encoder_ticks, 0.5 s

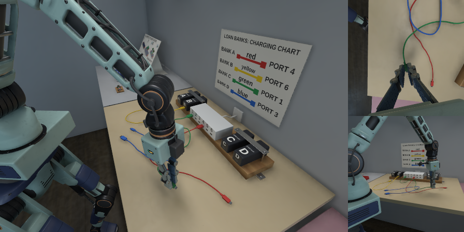R joints 9 32 1 105 -3 39 29, 529 -76 927, 7 -3 -100, 57 82 2, 11. Torso joints 380. Base. Camera 573 -384 1368, -7 82 -56, 100 7 -3
2152,2417,2064,3240,2014,2489,2382,11,380,0,0,2048

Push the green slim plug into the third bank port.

2228,2443,2195,3205,1980,2464,2062,0,380,0,0,2048
